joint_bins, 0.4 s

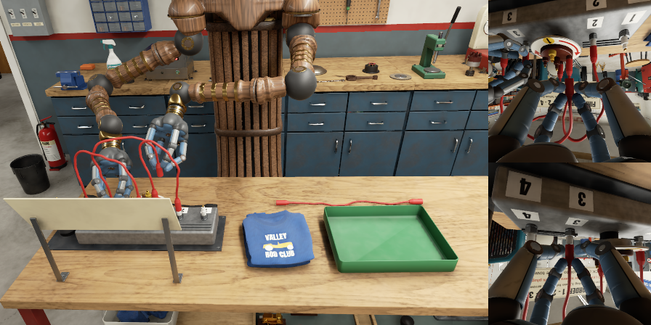R joints 86 69 -101 114 41 -36 -17, 771 -420 131, 81 20 -55, 20 79 58, 24, tips 0 -26 179, 25 0 179, 1 18 178, -18 -2 178. L joints -1 83 -96 101 24 -89 50, 727 -262 234, 83 -16 -53, -24 76 -60, 19, tips 0 25 178, 25 1 179, 7 -13 176, -12 8 175. Torso joints 358. Base. Camera 1666 50 787, -86 -4 -51, -3 100 -3

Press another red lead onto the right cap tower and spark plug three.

126 134 131 131 131 126 133 8 128 128 128 128 128 128 128 128 128 128 128 128 128 128 128 129 128 127 128 5 128 128 128 128 128 128 128 128 128 128 128 128 128 128 128 128
